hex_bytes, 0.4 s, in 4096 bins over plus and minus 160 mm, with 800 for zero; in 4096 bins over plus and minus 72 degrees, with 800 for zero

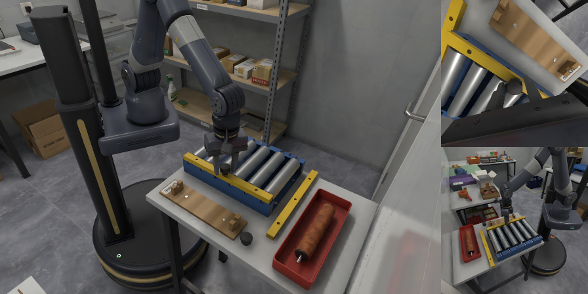R 22 558 619, 0 100 -1, -96 0 -28, 41. Base. Camera 1430, 1 61 79, 100 -1 0

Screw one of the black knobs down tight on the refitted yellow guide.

8038007FD8017FF2E0A05800800800
